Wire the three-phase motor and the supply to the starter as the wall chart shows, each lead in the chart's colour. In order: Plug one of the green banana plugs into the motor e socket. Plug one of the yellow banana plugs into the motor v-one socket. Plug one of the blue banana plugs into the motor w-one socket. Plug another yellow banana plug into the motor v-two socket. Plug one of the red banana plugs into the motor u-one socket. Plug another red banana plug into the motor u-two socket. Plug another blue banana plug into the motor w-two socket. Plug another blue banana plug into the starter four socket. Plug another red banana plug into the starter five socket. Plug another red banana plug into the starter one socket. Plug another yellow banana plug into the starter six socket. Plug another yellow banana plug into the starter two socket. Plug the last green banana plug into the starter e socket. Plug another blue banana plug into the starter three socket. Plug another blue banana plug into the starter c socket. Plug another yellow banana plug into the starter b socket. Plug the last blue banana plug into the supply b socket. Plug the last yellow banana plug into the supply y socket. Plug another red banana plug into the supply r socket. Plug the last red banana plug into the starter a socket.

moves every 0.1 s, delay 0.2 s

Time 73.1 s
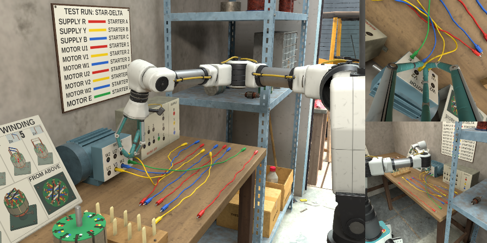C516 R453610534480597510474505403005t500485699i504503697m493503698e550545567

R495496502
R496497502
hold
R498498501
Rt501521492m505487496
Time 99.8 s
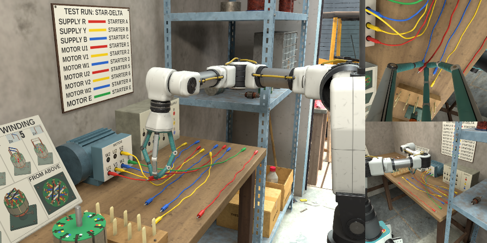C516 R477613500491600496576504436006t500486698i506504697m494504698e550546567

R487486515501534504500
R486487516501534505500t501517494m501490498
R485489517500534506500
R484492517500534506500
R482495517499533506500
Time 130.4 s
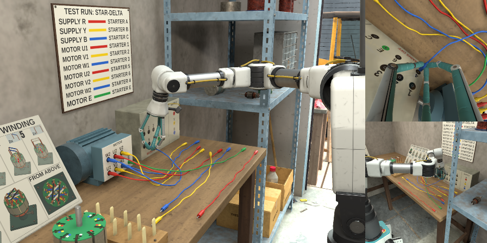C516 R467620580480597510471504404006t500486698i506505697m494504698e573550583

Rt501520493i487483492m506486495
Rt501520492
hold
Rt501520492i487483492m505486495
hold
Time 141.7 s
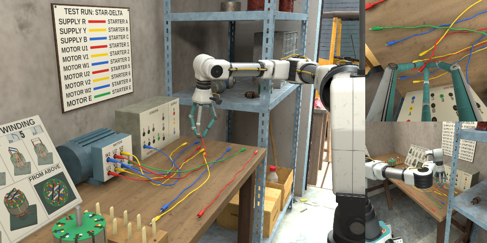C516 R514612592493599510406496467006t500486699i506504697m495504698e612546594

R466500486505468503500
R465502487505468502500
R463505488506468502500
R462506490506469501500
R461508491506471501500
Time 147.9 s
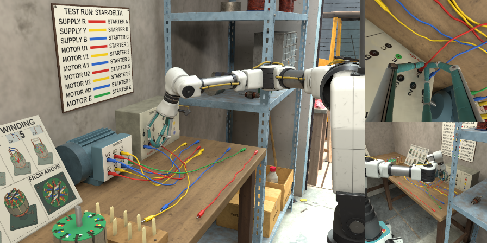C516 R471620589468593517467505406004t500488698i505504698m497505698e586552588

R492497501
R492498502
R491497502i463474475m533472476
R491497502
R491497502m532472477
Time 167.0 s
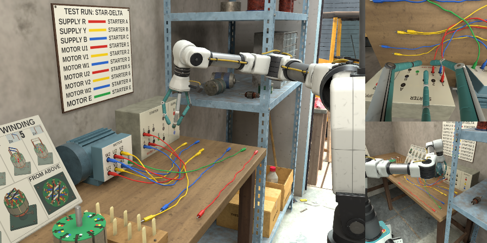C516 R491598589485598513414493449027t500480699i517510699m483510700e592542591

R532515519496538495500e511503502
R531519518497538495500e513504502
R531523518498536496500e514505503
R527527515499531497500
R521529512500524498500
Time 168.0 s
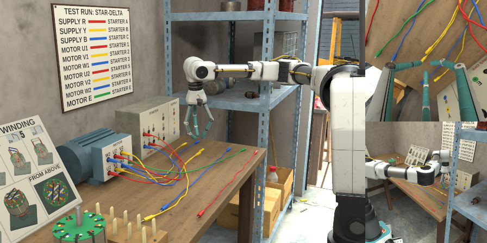C516 R515617603505599508407502537027t500480699i517510699m483510700e603547593

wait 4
R500499498
hold
hold
R500508499t500504501i497498501m504498500
R501518499500501501500
R502526500t500500501i499500500m502499499
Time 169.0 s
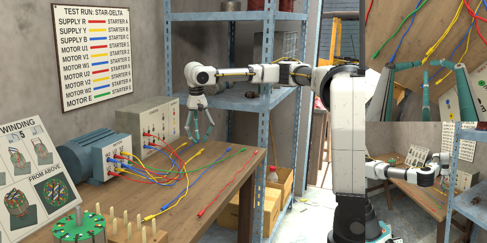C516 R516620603506599509407502538027t500480699i517510699m483510700e604549593

R502527501t500505498i493496497m508496497
R502523501t500502500i498499500m501500500
R502518500t500501500
R501510499
hold
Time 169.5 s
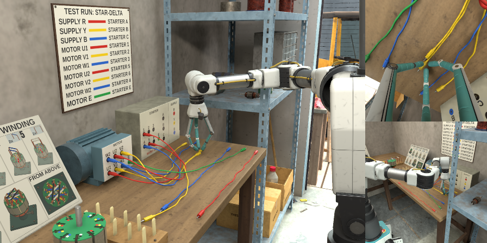C516 R516630604505600508408501538013t500486699i511506698m490506698e604552593

Rt500503500i500500501m502498500
Rt500505500i498499501m504497500
Rt500501500m504497500
Rm500500499
Rt500505498i497498499m506496497
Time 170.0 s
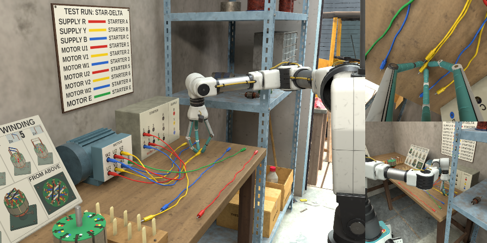C516 R516632604504600508408501538014t500486700i511507699m489507700e605553593

Rt500513496i489493496m514491494
Rt500520492i481489491m522486490
R501503500500500500500t500521492i481487491m520485490
R501503500t500519494i484487492m515485492
Rm515484492
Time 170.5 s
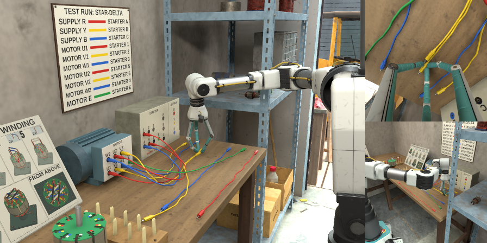C516 R516632604505600508408501538006t500487698i506505697m495506698e604553593

Rm514484492
hold
hold
R501499500t500519493i485486492m513483492
R501494499
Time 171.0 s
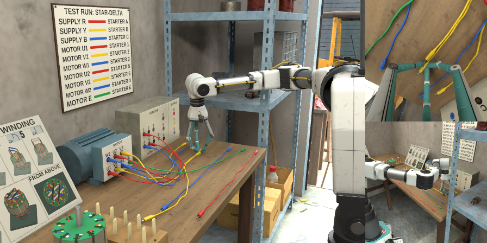C516 R516632604504600508408501538005t500488698i506505697m495506698e605553593

R500485499e500493500
R499476497500499500500e499490500
R495468494500491501500t500514496i494490496m506487496
R491467491500483501500m505487496
R487469490500474502500t500516495
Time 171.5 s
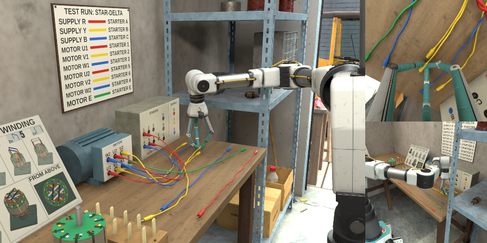C516 R516627604504600508407501537005t500487698i505504697m495505698e605551593

R485473488500469502500t500518493
R485479488501467502500
R484484488501466503500
R483488488502466503500t500517495i495490497m505487497
R483490488502466503500e496495500
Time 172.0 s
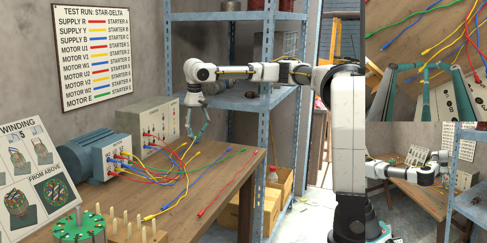C516 R509616600498600509400498498006t500486699i506504697m494504698e603548593

R482492488503466503500e495498499
R482494489504466503500t500518493e494498499
R481497489505466503500
R480500490505466503500
R478502490506466503500
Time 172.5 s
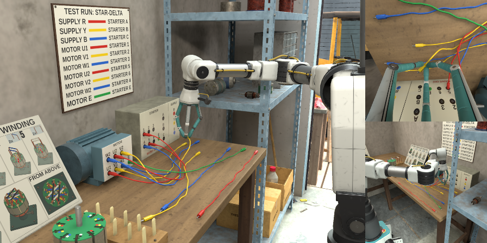C516 R501613595489599510414495449006t500486699i506504697m494504699e601547592

R477503492506467502500t500517494i496489496
R475505493507468502500
R472508495506470501500
R472511499505476500500
R474511501504483500500e478503495
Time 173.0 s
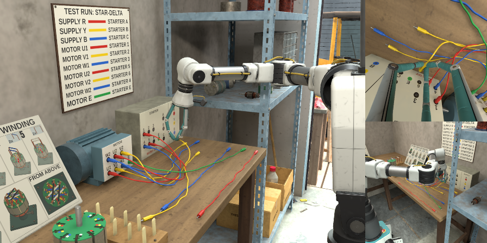C516 R490615592481598510449499414006t500486699i506504697m494504699e597548591

R478511504503490500500
R481509505
R488505504
hold
hold
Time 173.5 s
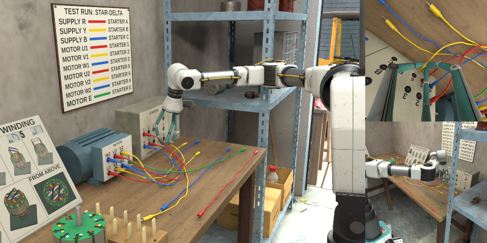C516 R480620593479597510468503405006t500486699i506504697m494504699e588549589

R500499498
hold
hold
hold
R498498501500502500500
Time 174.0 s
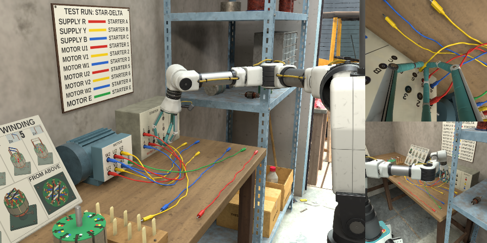C516 R479620594479597511468504405006t500486699i506504697m494504699e587550589

R495498504499503500500
R494498504499503500500
R494498503
R496498502
R496497501
R496497501
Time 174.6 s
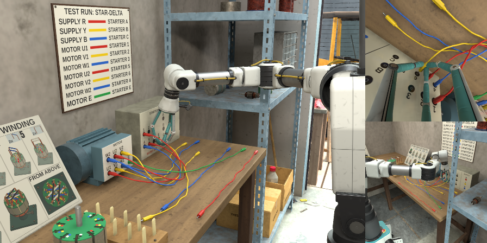C516 R477620595479597510465503406006t500486699i506504697m494504699e584550588

R496496501
R495496501
R495496502t500519493i494488496m506486495
Rt500520492i491486494m508484493
Rt500522491i489484493m510483492
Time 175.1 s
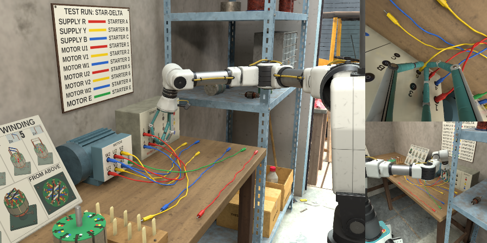C516 R475620596480597510465503406006t500486699i507504697m495504699e583550587

R498497500
Rm508483493
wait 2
R499497499t500511496i495493497m504492497
R501497498t500501500i500500501m501500500
R502498498502500503500t500499500i501500500m499501500
R503500498504499506500t500499500i501501500m498501500
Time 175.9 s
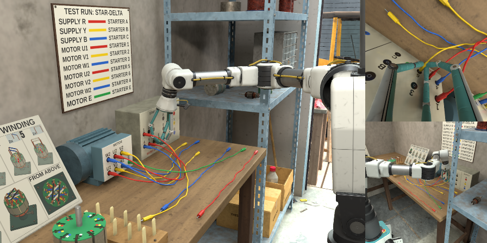C516 R475620597479597510465503406005t500486699i507503697m496504698e582550587

R505502499505499508500t500499499i502500499
R505502498505498509500t500498500i502501500m497501500
Rt500498500i503500500
Rt500499500i503500500
R501499499501500501500t500502500
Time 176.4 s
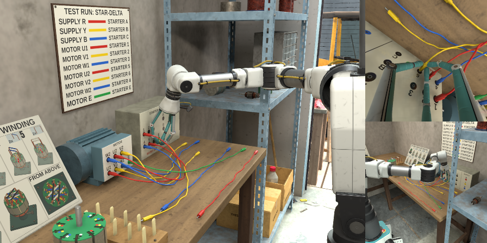C516 R475620597471595515466504406011t500483699i509505697m493506698e588551589

Rt500502500i504503502m499499501
Rt500503500i504503502m501498501
Rt500504500m497500501
hold
Rt500499500i499500500m500498500
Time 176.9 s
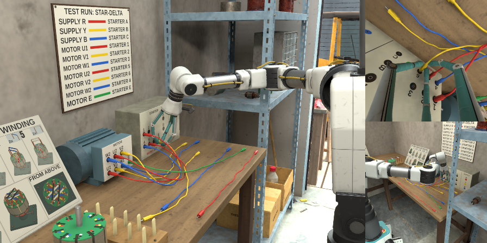C516 R475620597468593516466505406015t500484699i514508699m492506699e590552590

Rt500508497i487493495m515490494
Rt500518493i475485489m527484487
Rt500522491i474485488m528483486
Rt500524490i482487491m523482487
Rt500520493i483489492m518484490
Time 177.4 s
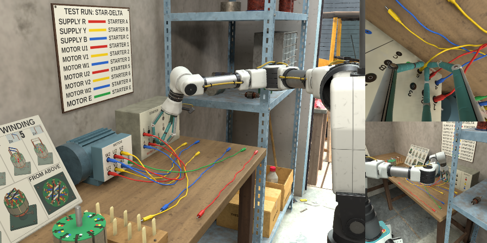C516 R475620597468593516466505406005t500487698i506505696m496505698e590552590

Rt500518494i485490493m516484491
hold
hold
R499497498t500523491i479486489m522480487
R497497498t500524490i478485488m523479486
R495497499i477485488m524479486
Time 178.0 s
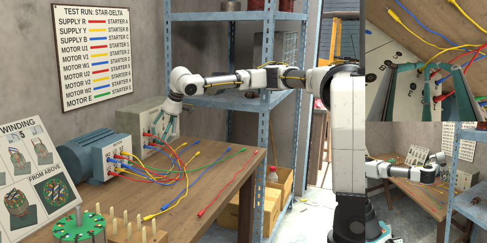C516 R475620597468593516466505406004t500488698i505505696m496505698e590552590

R493497500t500526489i475484487m525477484
R492497501t500529487i471482483m528475481
R491497502t500533485i467479480m531473478
R491498503t500534484i465478478m533471476
R491498503m532471477
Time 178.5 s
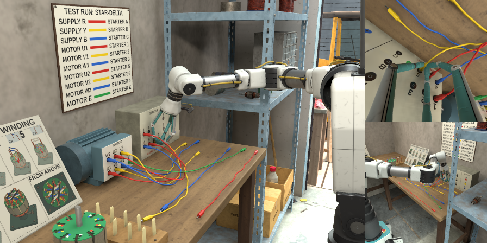C516 R474620597469594516466505406003t500488698i505504696m497505697e589552589

R491498502t500533485i465478479m537475475
hold
hold
hold
R498500498t500516494i480488490m518486489
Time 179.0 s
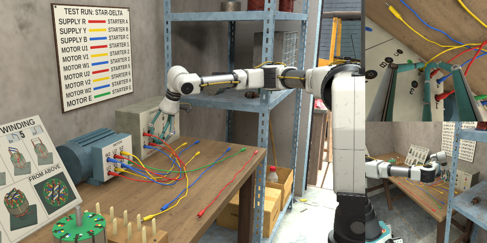C516 R473620598469594516466505406003t500489697i506505696m498506697e587552589

R500500497t500499501i499500500m499500500
R501500497t500498501m498500500
Rt500498500i500500499m498501500
Rt500498500i501501500m498501500
Rt500498500m498501500
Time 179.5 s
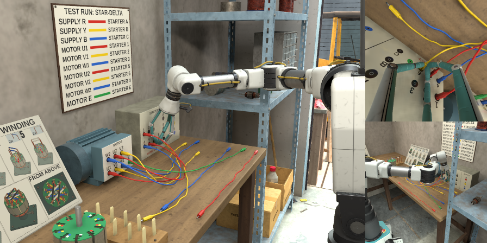C516 R473619597469593517466505406007t500487698i508506697m497506698e588552589

R500500498t500498500i501501500m498501500
Ri501501500
hold
R503493497t500499500i501501500m499501500e503495501
R509484496
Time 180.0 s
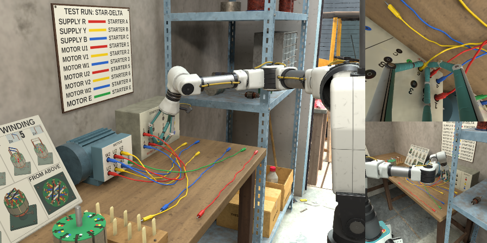C516 R473620597469593516466505406012t500484697i509507697m494508698e588552589

R516471496500500499500i501500500
R524459499499501498500t500499501i504501501m492502501
R526457503497507497500i505502502m491502501
R524462509493518497500t500499501i505502502m492501501
R519472512490529497500t500499501i504501502
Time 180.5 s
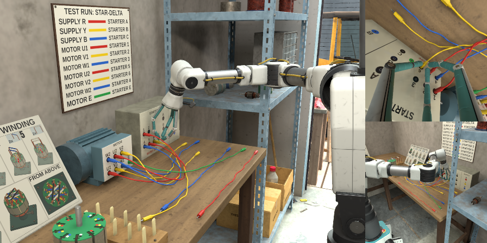C516 R477612597469594516466505406016t500482698i511508697m492509698e592548590

R515479514489535497500t500499501m498500501
R512485513490536498500e492491498
R511488514491537498500m499500500
R510491514492537498500
R509494514492537498500
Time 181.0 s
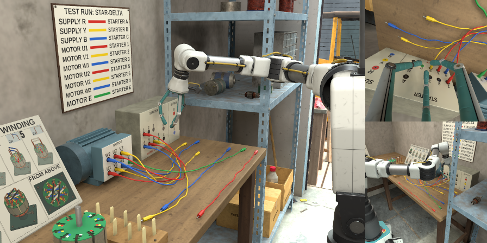C516 R486601602479597514433496426026t500481699i517509700m483510700e593544591

R508496514493537498500
R508497515494537498500
R508499515495538498500
R508501515496538497500e488498496
R508504516497537497500e488498496
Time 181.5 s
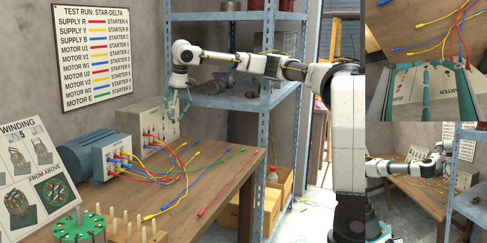C516 R491598609489599511404492473026t500481699i517509700m483510699e589542590

R508506517497536497500
R508512519498532496500
R508520521499526495500
R508530520499517495500
R508539517
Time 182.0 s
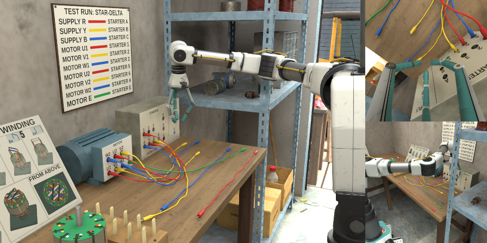C516 R494601616499600509404497528026t500481699i517509700m483510699e584542588

R507542512500503498500
R504537507
R502526502
R501513500
R501504499
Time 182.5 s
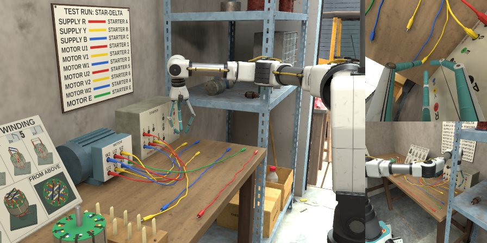C516 R497617624506600507409502542026t500481699i517509700m483510699e581548586

hold
hold
hold
hold
R501507499500502500500t500504500i496498500m504498500e497502499
R502517499500503501500t500505499i493496498m506496498e499505500
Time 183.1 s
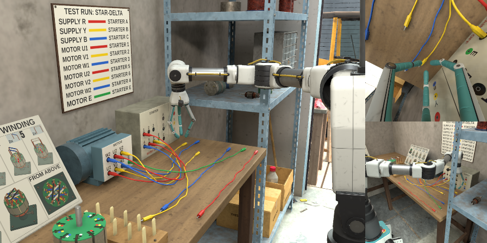C516 R497621624505600508409502542026t500481699i517509700m483510699e581550586

R502524500500503501500t500501500i498499500m501499500
R502525500t500502499i497498499m502499499
R502521500501501500500t500509497i490494496m510494497
R501516500t500501500i497499500m502499500
R502509499t500506499i492496498m508496498
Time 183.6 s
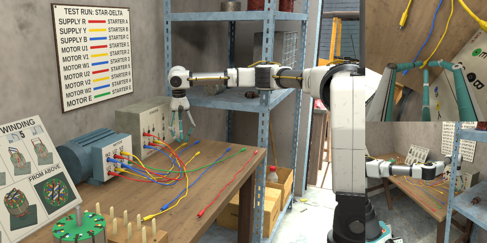C516 R498628624505600507410501545018t500484699i512507699m487508699e581552587

R502506499t500495503i508504503m493503503
Rt500500501i501499501m499499501
Rt500506498i494494498m505495498
Rt500507497i492492497m511493496
Rt500510496i491492496m511492495
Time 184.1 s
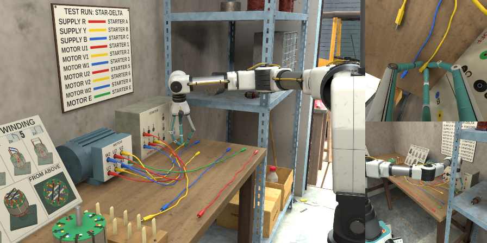C516 R498632625505600508411501545012t500486699i508506698m490507699e581553586

Rt500511497i490492496m510492496
Rt500512496i489491495m509491496
Rt500513496i488490495m510490495
Rt500514495i487489494m511489494
R501500499t500515495i486488494m512489494
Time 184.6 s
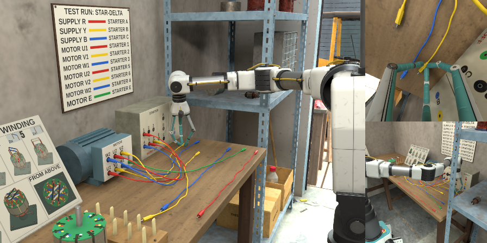C516 R498632625505600508411501545006t500486698i506505698m494505697e581554586

R501496499t500516495i485487493m513488494
R501489499t500517494i484487492m514487493
R501481498t500519493i483486491m515486492
R500471493500497501500
R499464487500491501500
R498462481500484501500
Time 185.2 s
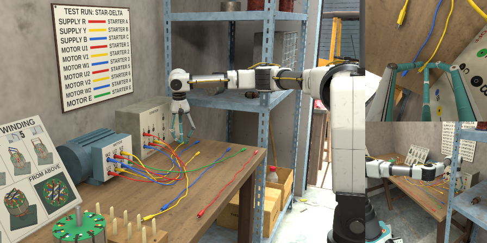C516 R498629625505600508411501545005t500486698i505504698m495504697e581553587

R497463476500477501500i484485491m514485492
R496467472500472502500e510488504
R495471471500469502500e510488504
R495475471500468502500t500518493i485485491m514485492
R494479470501467502500
